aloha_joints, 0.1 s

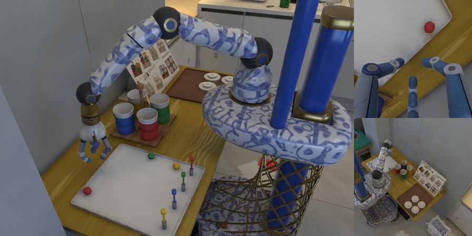R joints -32 61 13 70 -14 44 33, 526 389 834, 7 9 -99, 97 23 9, 39, tips 0 -27 147, 24 14 147, -24 14 146. Torso joints 571. Base. Camera -36 970 1558, 30 -74 -60, -93 -37 -1
[-0.557, 1.064, 0.226, 1.228, -0.240, 0.766, 0.582, 0.27, 0.000, -0.027, 0.147, 0.024, 0.014, 0.147, -0.024, 0.014, 0.146, 0.571, 0.000, 0.000, 0.000]

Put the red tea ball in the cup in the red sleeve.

[-0.634, 1.155, 0.217, 1.094, -0.237, 0.778, 0.627, 0.27, 0.000, -0.027, 0.147, 0.024, 0.014, 0.147, -0.024, 0.013, 0.146, 0.571, 0.000, 0.000, 0.000]
